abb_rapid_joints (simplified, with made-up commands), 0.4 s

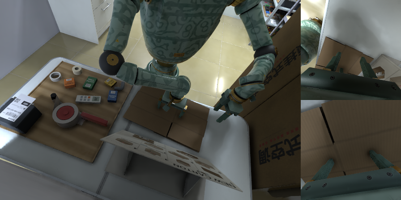R joints 67 26 -95 101 -151 93 87, 400 -86 25, 0 0 -100, -58 -82 0, 110. L joints 56 30 -60 98 90 -104 -21, 495 113 105, 7 -21 -98, 94 -30 13, 59. Torso joints 289. Base. Camera 771 -353 723, -53 21 -82, 20 97 12
T_ROB_R: MoveAbsJ [67.2,26.3,-94.8,100.9,-150.5,93.4,86.7], v10, fine, tool0;
T_ROB_R: g_MoveTo 110.0;
T_ROB_L: MoveAbsJ [56.1,30.3,-60.0,97.6,90.2,-103.9,-21.0], v10, fine, tool0;
T_ROB_L: g_MoveTo 58.9;
Set_torso [288.6];
Set_base [0.0,0.0,0.0];

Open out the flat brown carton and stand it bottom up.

T_ROB_R: MoveAbsJ [68.2,23.0,-95.9,97.5,-149.3,92.6,81.8], v40, fine, tool0;
T_ROB_L: MoveAbsJ [56.1,30.3,-60.0,97.5,90.3,-103.8,-21.1], v10, fine, tool0;
Set_base [0.0,0.1,0.0];
